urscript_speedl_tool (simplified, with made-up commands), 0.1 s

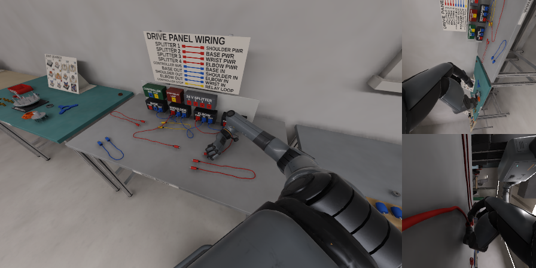R 31 590 453, -77 64 -2, -13 -18 -97, 1, tips 17 34 107, 25 58 108, 6 44 67, -13 40 59. L -575 311 117, -69 64 35, -31 19 -93, 15, tips 17 -24 123, 25 -69 125, 6 -44 75, -13 -40 66. Base. Head -31 44. Camera 597, 0 69 72, 100 0 0

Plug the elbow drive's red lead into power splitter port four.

right: speedl(in_tool([-0.061, 0.009, -0.049, 0.00, 0.00, 0.00]), a=5)
right: rq_move(255)
right: set_thumb([0.003, 0.015, -0.008])
right: set_index([0.000, -0.016, -0.010])
right: set_middle([0.000, 0.000, 0.000])
right: set_ring([0.000, 0.000, 0.000])
left: speedl(in_tool([0.000, 0.000, 0.000, 0.00, 0.00, 0.00]), a=5)
left: rq_move(214)
left: set_thumb([0.000, 0.000, 0.000])
left: set_index([0.000, 0.000, 0.000])
left: set_middle([0.000, 0.000, 0.000])
left: set_ring([0.000, 0.000, 0.000])
set_base([0.000, 0.000, 0.00])
set_head([0.00, 0.00])
